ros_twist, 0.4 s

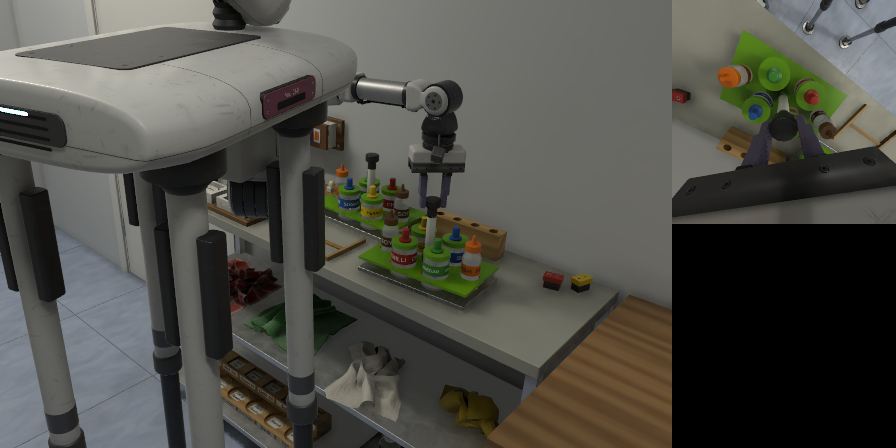R 524 -256 184, 0 0 -100, -51 86 0, 34. Base. Camera -710 -616 709, 82 39 -42, 44 -90 2

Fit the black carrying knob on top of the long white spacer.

twist: {linear: {x: -0.001, y: 0.000, z: 0.000}, angular: {x: -0.02, y: 0.00, z: -2.05}}
gripper: {position: 0.000}
cmd_vel: {linear: {x: 0.000, y: 0.000}, angular: {z: 0.000}}
